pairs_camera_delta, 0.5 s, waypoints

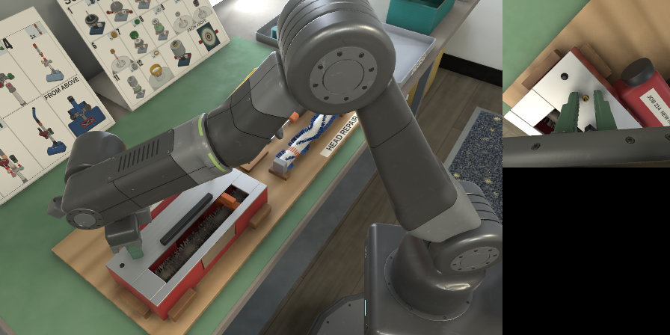R -212 145 753, 4 67 74, -27 -70 66, 19. Base. Camera 1600, -3 -67 -74

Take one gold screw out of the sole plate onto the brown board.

position x=+0 y=+0 z=+0 rotation rx=-0.2 ry=-4.0 rz=-4.5 grip=-19 | base forward=+0 left=+0 turn_left=+0.0
